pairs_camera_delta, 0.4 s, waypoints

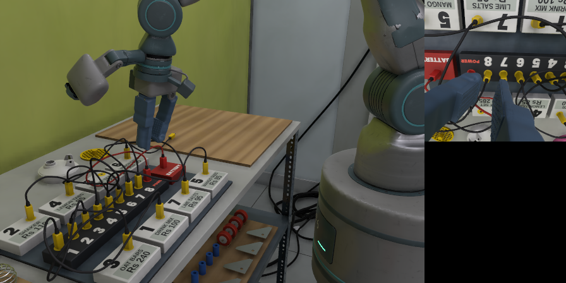R -132 -1 771, -17 89 42, -62 24 -75, 18. Base. Camera 1283, 0 -93 -36

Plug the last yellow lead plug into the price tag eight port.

position x=+13 y=-84 z=-21 rotation rx=+0.6 ry=-2.2 rz=-3.8 | base forward=+0 left=+0 turn_left=+0.0
